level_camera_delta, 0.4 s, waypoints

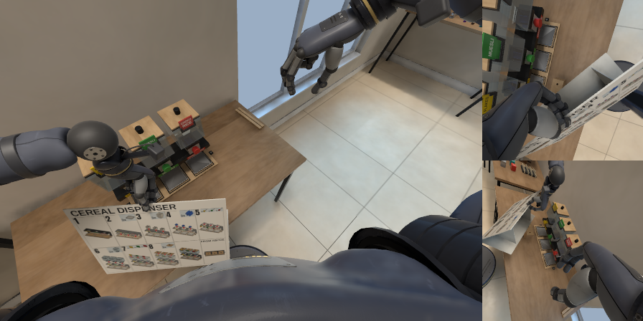R 139 250 343, 0 100 1, -100 0 8, 35, tips 15 22 125, 24 71 125, 6 71 125, -10 40 66, -22 39 60. L -252 474 150, 2 75 -66, 3 -66 -75, 0, tips 16 -39 124, 23 -51 124, 6 -51 125, -10 -41 57, -20 -38 54. Base. Camera 1596, 0 85 52, 100 0 0

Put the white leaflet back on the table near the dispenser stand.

R500500500500500500499t500500500i500500500m500500500r500500500l501500499 L607500598498468500500t505463479i497516492m498519488r500500499l501500500 B500500500
